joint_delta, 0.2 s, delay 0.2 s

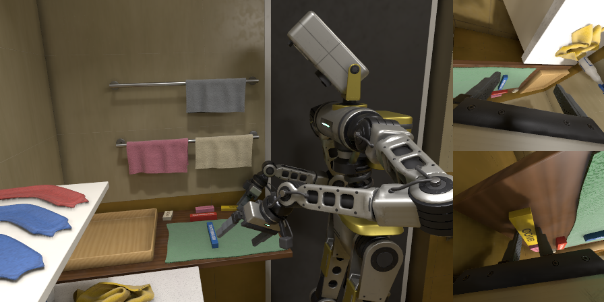R joints -20 10 9 123 14 -67 -1, 382 -296 18, 62 -1 -79, 2 100 0, 30. L joints 8 79 -29 132 50 -39 -16, 409 239 154, 61 -38 -70, 79 41 46, 110. Torso joints 487. Base. Camera 438 1022 571, 0 -97 -23, -100 1 -3

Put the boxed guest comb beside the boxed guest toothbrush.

R499497497520494482506493 L500501500500500501500500 B500500500
